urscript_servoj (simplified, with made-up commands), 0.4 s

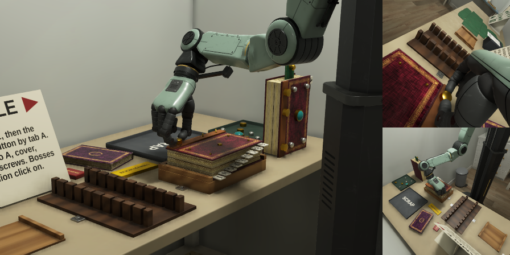R joints -26 19 69 35 -100 -107, 435 295 90, 0 0 -100, -71 70 0, 6, tips 22 37 128, 24 73 130, 8 52 85, -13 48 76. Torso joints 824. Base. Camera -1068 545 535, 95 -18 -26, -18 -98 1
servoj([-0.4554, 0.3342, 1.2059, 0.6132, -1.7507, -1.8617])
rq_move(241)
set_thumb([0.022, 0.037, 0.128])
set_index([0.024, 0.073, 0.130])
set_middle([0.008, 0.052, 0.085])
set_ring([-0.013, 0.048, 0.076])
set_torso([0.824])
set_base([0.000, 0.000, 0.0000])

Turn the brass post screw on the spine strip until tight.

servoj([-0.4194, 0.1405, 1.4752, 0.6269, -1.4698, -1.3582])
rq_move(255)
set_thumb([0.023, 0.045, 0.125])
set_index([0.025, 0.065, 0.126])
set_middle([0.008, 0.052, 0.079])
set_ring([-0.013, 0.050, 0.071])
set_base([0.000, 0.000, -0.0001])
